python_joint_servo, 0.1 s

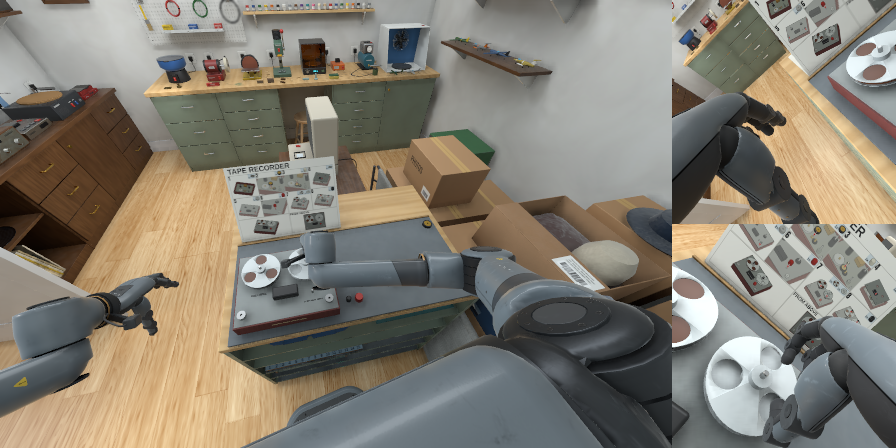R joints 31 42 -66 108 9 -72 79, 533 -82 129, 0 0 -100, 100 -5 0, 25, tips 17 18 109, 27 75 110, 6 44 74, -13 40 65. L joints 47 98 -91 125 18 -24 78, 480 319 189, 0 0 -100, -98 20 0, 96, tips 17 13 122, 29 -106 123, 6 -107 125, -18 -107 121. Torso joints 832. Base. Head -19 49. Camera 124 -26 754, 62 -22 -75, -33 -94 0
right.servo_j([0.550, 0.731, -1.154, 1.882, 0.152, -1.248, 1.384])
right.gripper.move(0.025)
right.move_thumb(0.017, 0.018, 0.109)
right.move_index(0.027, 0.075, 0.110)
right.move_middle(0.006, 0.044, 0.074)
right.move_ring(-0.013, 0.040, 0.065)
left.servo_j([0.829, 1.717, -1.588, 2.183, 0.307, -0.421, 1.364])
left.gripper.move(0.096)
left.move_thumb(0.017, 0.013, 0.122)
left.move_index(0.029, -0.106, 0.123)
left.move_middle(0.006, -0.107, 0.125)
left.move_ring(-0.018, -0.107, 0.121)
torso.move(0.832)
base.move(0.000, 0.000, 0.000)
head.move(-0.340, 0.849)

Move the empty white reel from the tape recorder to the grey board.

right.servo_j([0.573, 0.685, -1.159, 1.817, 0.152, -1.234, 1.380])
right.gripper.move(0.016)
right.move_thumb(0.018, 0.021, 0.107)
right.move_index(0.027, 0.072, 0.109)
left.servo_j([0.828, 1.717, -1.588, 2.185, 0.306, -0.422, 1.365])
